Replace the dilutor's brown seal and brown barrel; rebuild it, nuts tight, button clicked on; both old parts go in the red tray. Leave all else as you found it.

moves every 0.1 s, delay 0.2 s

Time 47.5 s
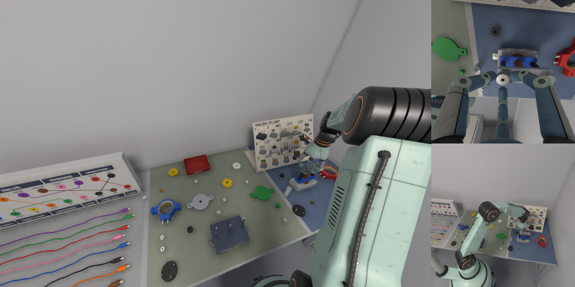C540 R612632363499600500596501473029t500477647i520511646m480511647e572529298

R500500500500555500500
R500501500500556500500
R500502500500556500500
R500503500500556500500
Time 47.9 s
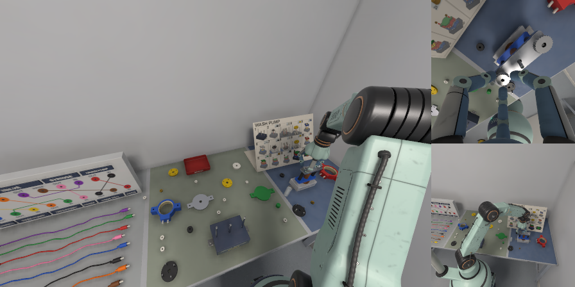C540 R612633363500600500535500406029t500477647i520511646m480511647e572529298

R500503500499552500500
R500502500499532500500
R500500500500513500500
hold
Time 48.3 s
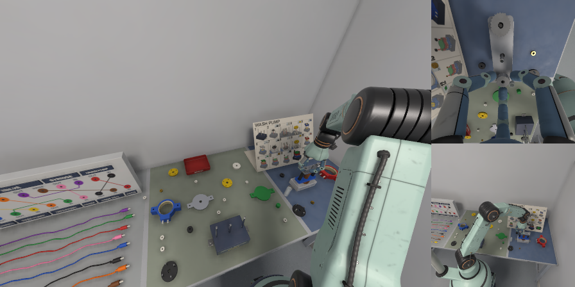C540 R612634363499600500468500405029t500477647i520511646m480511647e573530298

hold
R500500500500499500500t500505500i496498500m505497499
R500500500500498500500
R500500500500496500500t500505500m505497500
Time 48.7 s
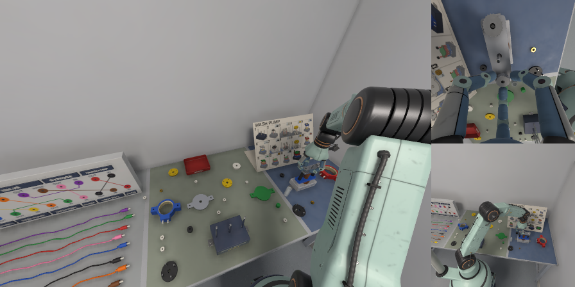C540 R612634363499600500465500406029t500478647i520511646m480511647e573530298

R500500500500492500500i496498500m500501500
R500500500500474500500t500502499i498499499m503499499
R500500500500455500500t500505497i494496497m508496496
R500500500500446500500t500509496i491493495m512493494
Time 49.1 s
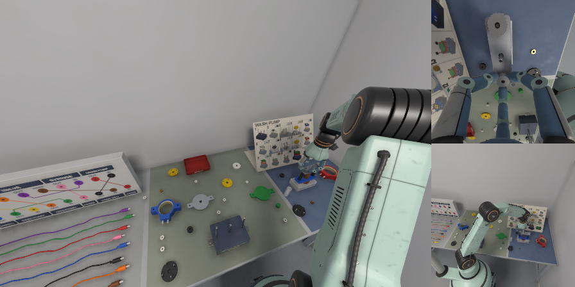C540 R612634363499600500484500401023t500481647i516510647m482510647e573530298

R500500500500445500500t500511495i489492494m514492493
R500500500501445500500m513493494
R500500500501445500500m512493494
R500500500500444500500t500510496i491492495
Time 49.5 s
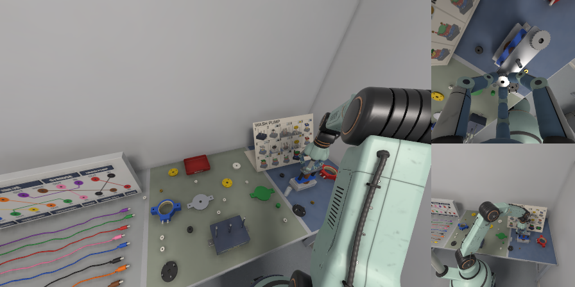C540 R612634363500600500552500415020t500482646i515509646m484509646e573530298

R500500500500444500500
R500500500500445501500
R500500499500445501500
R500500499500444500500
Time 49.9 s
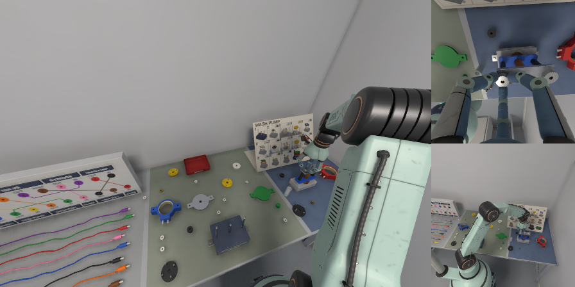C540 R612634364500600500598500481020t500482646i515509646m484509646e572530298

R500500500500445500500
R500500500500445500500
R501500499500445500500
R501500499500444500500
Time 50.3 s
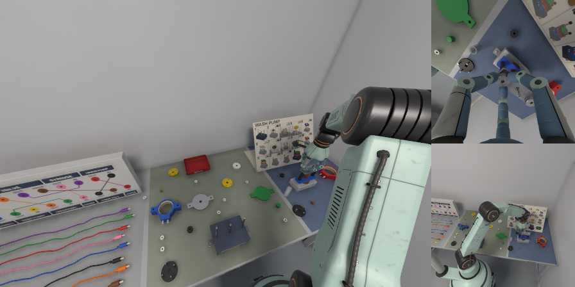C540 R612634364500600500580500560020t500482647i515509646m485509646e573530298

R501500500500444500500i490493494m510492494
R501500500500445501500
R501500500500445501500
R501500500500445500500
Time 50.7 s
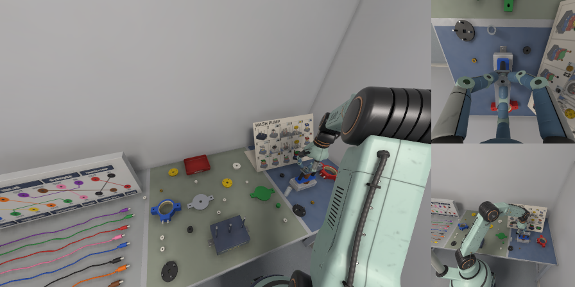C540 R612634364500600500499500600020t500482647i516509646m485509646e573530298

R501500500501445500500
R501500500501445500500
R501500500500445500500
R501500500500444500500i489492494m509491494
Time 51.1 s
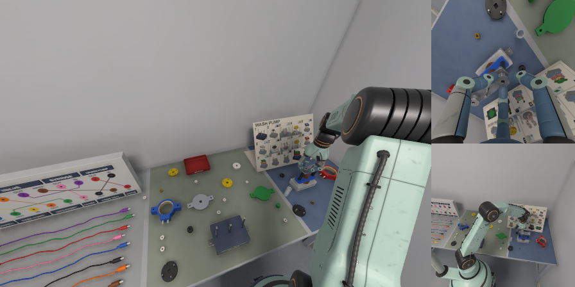C540 R612634363499600500433499575020t500482646i516509646m485509646e573530298

R501500500500445500500
R501499500501444500500
R501499501501444500500
R501500501500445500500
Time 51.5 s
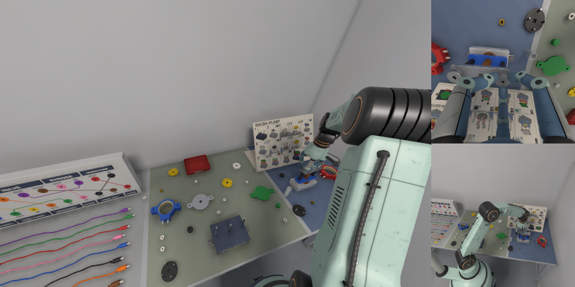C540 R612634363500600500400500501020t500483646i515509646m484509646e573530298

R501500501500449500500
R500500501500468500500
R500500501500489500500
R500500501500498500500i491491494
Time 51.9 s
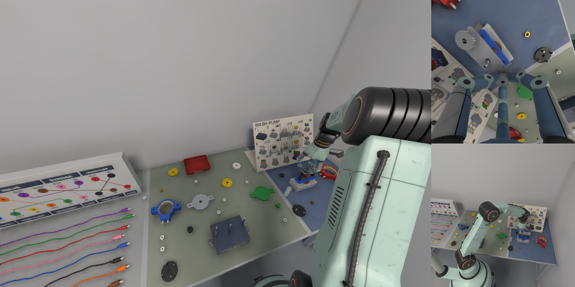C540 R612633363500600500427500431020t500483646i515510646m484509646e573530298

hold
Rt500507497i493493496m508494496
Rt500503499i497498499m503498499
R500499501500505500500t500499500i501501500m499500500
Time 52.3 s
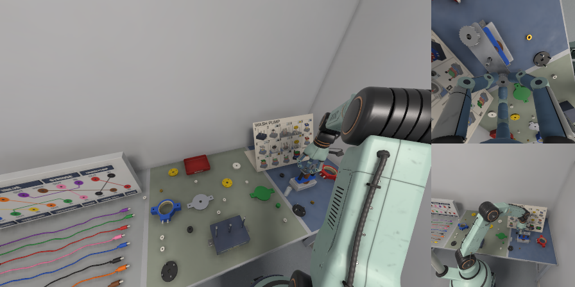C540 R612633363500600500431500428020t500483646i515509646m484509646e572530298

R500498501500524500500t500497500i503502500m497501500
R500498500500545500500t500496500m497501500
R500497500500555500500
R500498500500556500500
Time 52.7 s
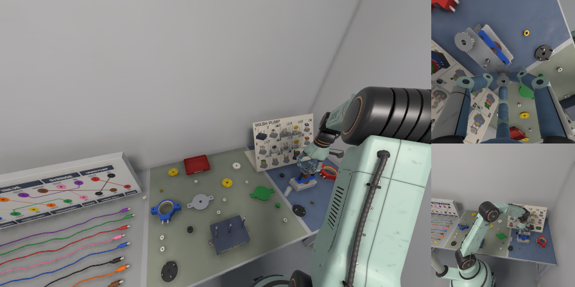C540 R612633363500600500410500456026t500480647i518511646m481510647e572529298

R500499500500556500500t500499500i501500500
R500500500499555500500t500499500
R500500500499556500500i501500501
R500500500500555500500
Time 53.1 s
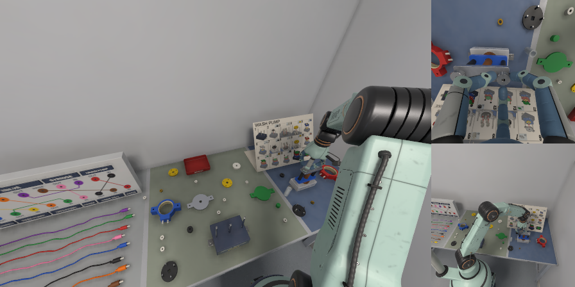C540 R612632363500600500407500537029t500478647i519511646m480511647e572529298

R500500500500556499500
R500500500500556500500
R500500500500555500500m500501500
R501500500500556500500
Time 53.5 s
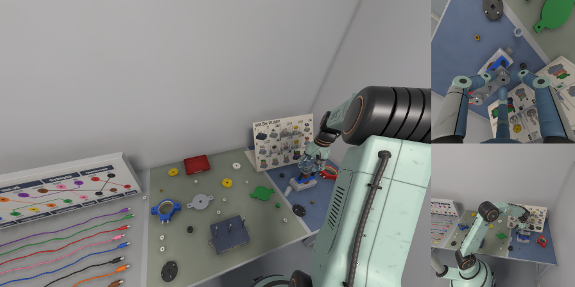C540 R612632364500600500465499594029t500477647i519512647m480511647e572529298

R500500500499557500500
R500500500499556500500
R500500500500555500500
R500500500500555500500
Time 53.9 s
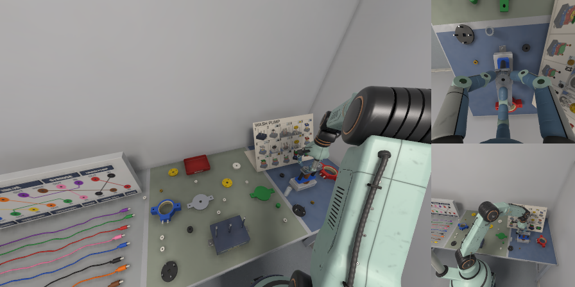C540 R612632363500600500547500588030t500477647i519512647m481512647e572529298

R500500500500555499500
R500500500500556499500
R500500500500556500500
R500500500500556500500
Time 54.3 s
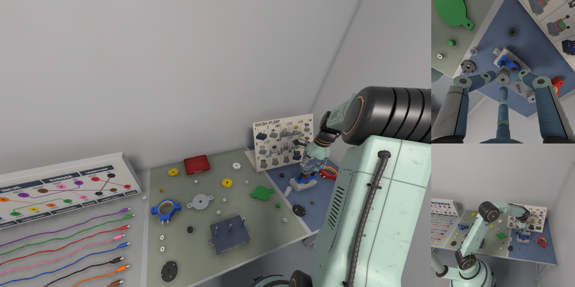C540 R612632364500600500594500535030t500477647i519512647m481512647e572529298

R500500500500556500500
R500500500500556500500
R500500500500556500500
R500500500500556500500
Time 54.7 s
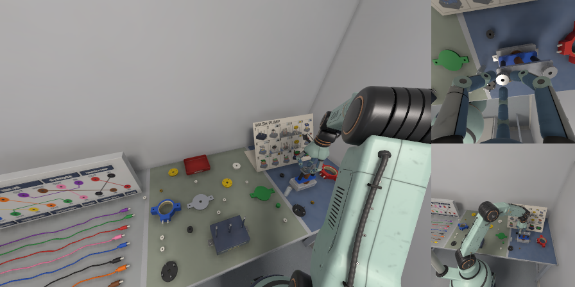C540 R612632363499600500583501445030t500477647i519512647m481512647e572529298

R500501500499555499500
R500502500499556499500
R500503500500555500500
R500503500500551500500
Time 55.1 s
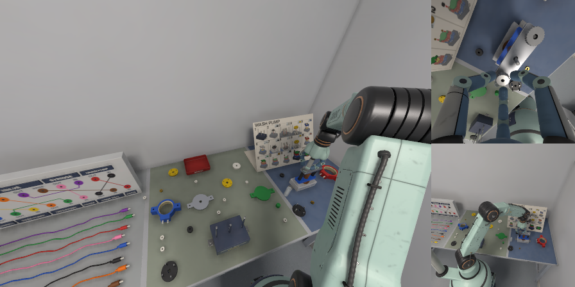C540 R612633363500600500515500401030t500477647i519512647m481512647e572529298

R500502500500533500500
hold
hold
hold
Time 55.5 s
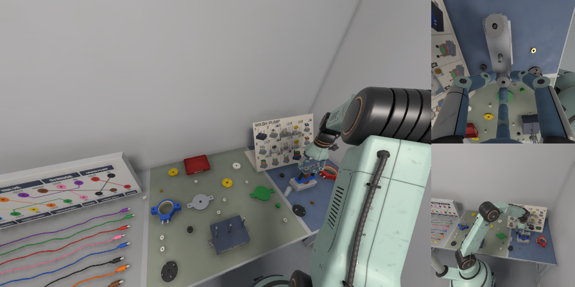C540 R612634364500600500466500406030t500477647i519512647m481512647e573530298

Rt500505500i495497500m504497500
R500500500500499500500
R500500500500497500500t500505500i495497500m504497500
R500500500500491500500t500505500m500500499
R500500500500473500500t500504498i495497497m505497497
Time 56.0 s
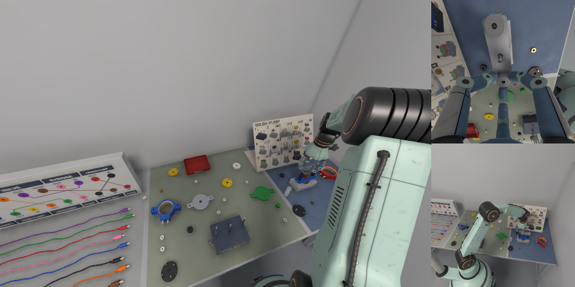C540 R612633364500600500467500406023t500481647i516510647m482510647e573530298

R500500500500455500500t500507497i490494495m511495495
R500500499500447500500t500509495i487491492m515493493
R500500499500446500500
R500500500500445500500
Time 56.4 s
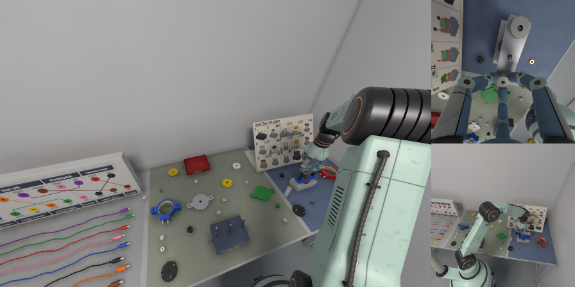C540 R612634363500600500525500403020t500482647i515509647m483509646e572530298

R500499500500444501500m514495494
R501499500500445501500
R501500500501444500500
R500499500501445500500
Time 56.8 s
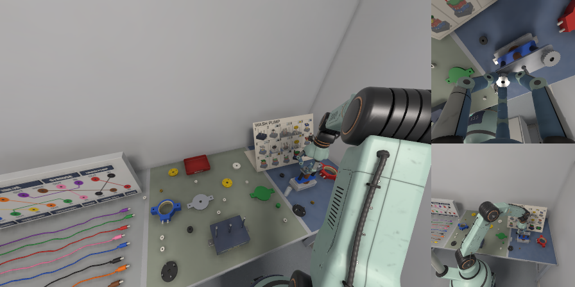C540 R612634363499600500588500452020t500482647i515509646m483508646e573530298

R500499500500445500500
R501500500500444500500
R501499500500445500500
R501499500500445500500
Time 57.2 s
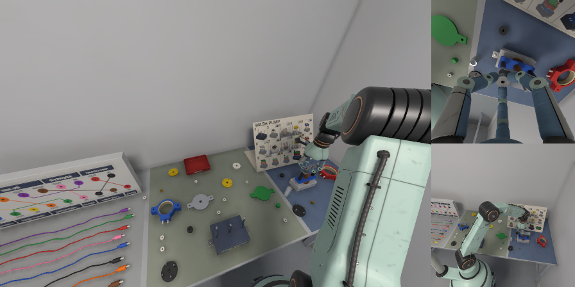C540 R612634363500600500595500533020t500482647i515508646m484508646e572530298

R501500500500444501500t500510495m513497494
R501499500500445501500
R501499500500445500500
R500499500501445500500
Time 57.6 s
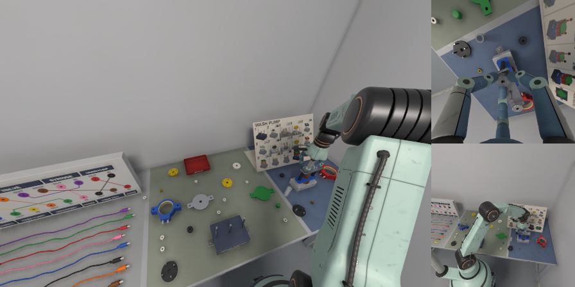C540 R612633363499600500540500592020t500482646i516508647m484509646e573530298

R500499500501445500500
R501499500500444500500
R500499500500445500500
R500499500500444500500m511495495
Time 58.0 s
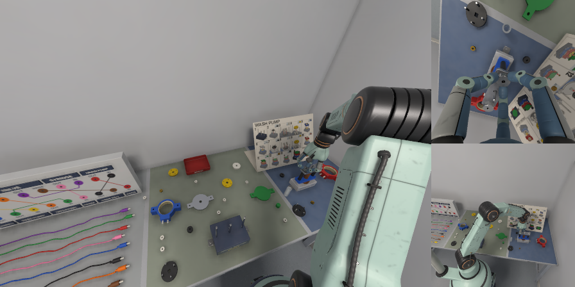C540 R612633363500600500459500591020t500483646i516509647m485509646e572529298

R500499500500444500500
R500499500500444500500
R500499500500444500500
R500499500500445500500
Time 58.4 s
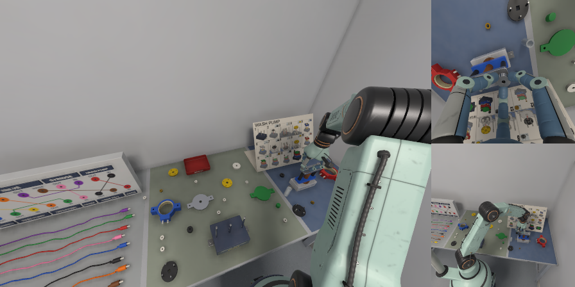C540 R612633363500600500405500531020t500483646i516509647m484509646e572530298

R500499500500444500500
R500499500500445500500
R500499500500449500500
R500500500500468500500
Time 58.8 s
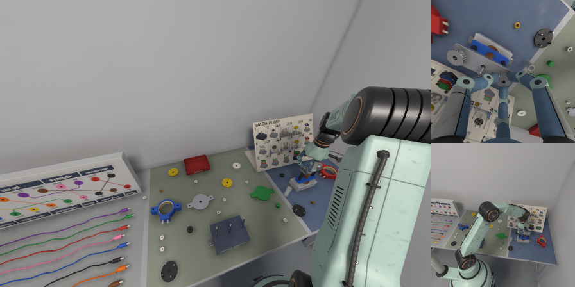C540 R612633363500600500413500451020t500483646i516509647m484509646e572530298

R500500500500488500500
Rt500507497i488494494m510496495
Rt500506498i490495496m509497497
Rt500504498i492496496m507498497
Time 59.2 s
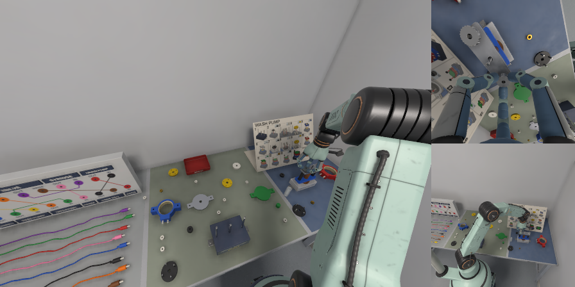C540 R612633364500600500430500428020t500482646i516509647m484510646e572530298

Rt500502499i497498499m502499499
R501499499500505500500t500499500i501500500m499500500
R501498499500525500500t500497500i503501500m498501500
R500497500500546500500t500497500i503502500m498501500
R500497500500555500500
R500498500500557500500i502502500
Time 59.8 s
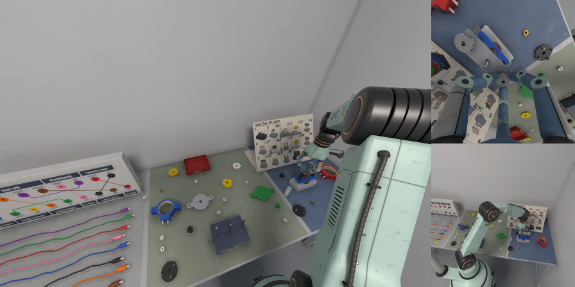C540 R612633363500600500409500457025t500480646i518510647m482511647e572529298

R500499500500558500500t500499500
R500500500500558500500t500499500m499501500
R500500500499559500500
R500500500499558500500t500499500
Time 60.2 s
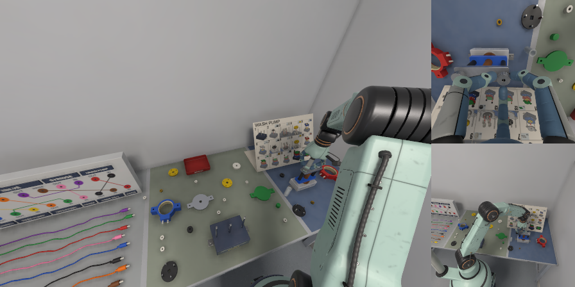C540 R612632363500600501409499541029t500478646i520512647m481511647e572529298

R500500500500557499500
R500500500500558499500
R500500500500558500500
R500500500500558500500
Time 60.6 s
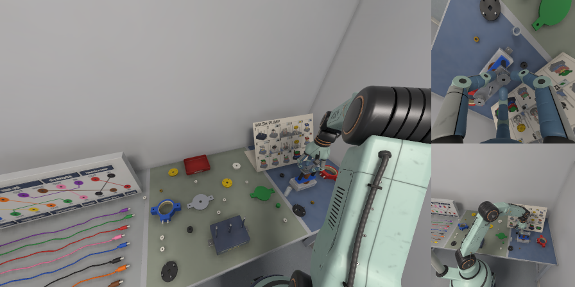C540 R612632363500600500462500592030t500477646i520512647m480512647e572529298

R500500500500558500500
R500500500500557500500
R500501500500558500500
R500502500500557500500
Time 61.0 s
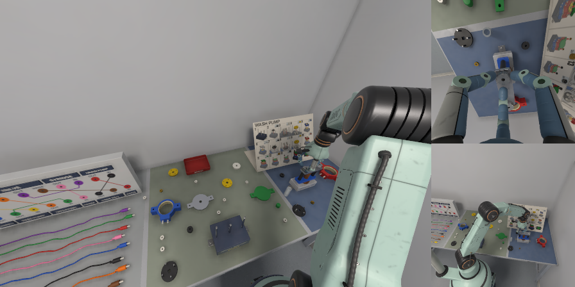C540 R612632363500600500556500583030t500477646i520512647m480512647e572529298

R500503500500558500500
R500503500500554500500
R500502500500533500500
R500500500500512500500
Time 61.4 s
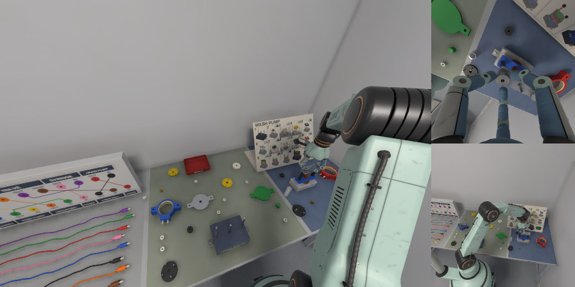C540 R612633363500600500599500514030t500477646i520512647m480512647e572529298

R500500500500502500500
hold
R500500500t500504500i495497500m504497500
R500500500500499500500
Rt500504501m504497500
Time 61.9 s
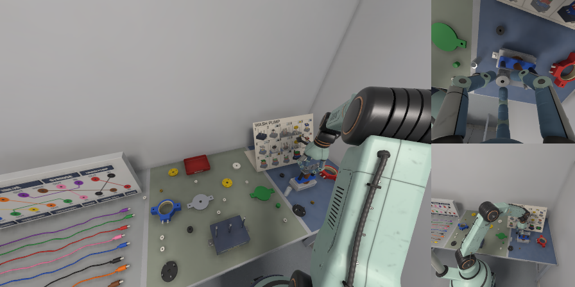C540 R612633363500600500600500503030t500477646i520512647m480512647e572530298

R500500500500497500500t500499500i495497500m505497500
R500500500500492500500t500501499i498499499m502499499
R500500500500475500500t500505498i494496497m506496497
R500500500500458500500t500509497i489493494m511494494
